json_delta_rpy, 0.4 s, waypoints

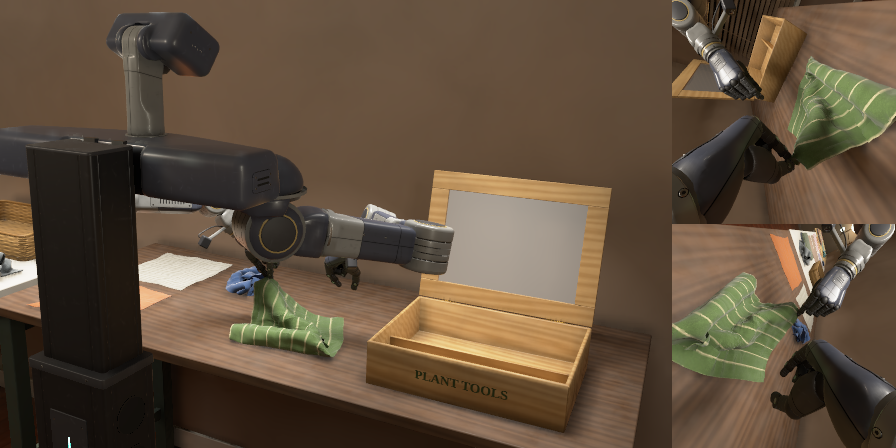R 606 -102 960, 46 0 -89, -1 100 0, 15, tips 15 26 124, 15 67 125, 7 43 74, -10 40 66, -22 39 59. L 594 117 952, 46 1 -89, -1 100 1, 0, tips 15 -38 125, 17 -53 126, 6 -45 63, -10 -42 57, -22 -42 52. Base. Camera -863 -817 1538, 86 44 -25, 46 -89 2

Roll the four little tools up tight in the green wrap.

{"right": {"position": {"x": -13.6, "y": -0.3, "z": 14.0}, "rotation": {"roll": 0.1, "pitch": -0.7, "yaw": -0.1}, "thumb": {"thumb_x": 0.6, "thumb_y": 0.2, "thumb_z": 0.0}, "index": {"index_x": -0.1, "index_y": -0.2, "index_z": 0.0}, "middle": {"middle_x": -0.1, "middle_y": 0.0, "middle_z": 0.1}, "ring": {"ring_x": 0.0, "ring_y": 0.1, "ring_z": -0.3}, "little": {"little_x": 0.1, "little_y": 0.0, "little_z": 0.4}}, "left": {"position": {"x": -12.7, "y": -0.3, "z": 13.4}, "rotation": {"roll": -0.2, "pitch": -0.4, "yaw": 0.0}, "thumb": {"thumb_x": 0.9, "thumb_y": -11.5, "thumb_z": -3.8}, "index": {"index_x": 1.8, "index_y": 11.1, "index_z": -4.0}, "middle": {"middle_x": 0.0, "middle_y": 0.0, "middle_z": -0.1}, "ring": {"ring_x": -0.2, "ring_y": -0.3, "ring_z": -0.3}, "little": {"little_x": 0.7, "little_y": 0.7, "little_z": 0.2}}}
